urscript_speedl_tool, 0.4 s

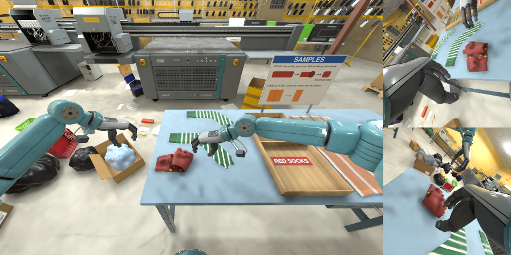R 48 456 345, -17 98 5, -95 -18 25, 47, tips 15 16 124, 21 78 125, 4 77 125. L -280 411 369, 0 100 0, -73 0 -68, 46, tips 15 -16 125, 21 -77 125, 5 -77 125. Base. Head 0 42. Camera 1383, 0 67 74, 100 0 0

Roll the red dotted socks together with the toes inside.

speedl(in_tool([0.001, 0.016, 0.003, -0.01, 0.00, 0.01]), a=5) # right
rq_move(127) # right
set_thumb([0.000, -0.003, 0.001]) # right
set_index([0.000, 0.003, 0.000]) # right
set_middle([0.000, 0.002, 0.000]) # right
speedl(in_tool([0.000, 0.000, 0.000, 0.00, 0.00, 0.00]), a=5) # left
rq_move(132) # left
set_thumb([0.000, 0.000, 0.000]) # left
set_index([0.000, 0.000, 0.000]) # left
set_middle([0.000, 0.000, 0.000]) # left
set_base([0.000, 0.000, 0.000])
set_head([0.00, 0.00])
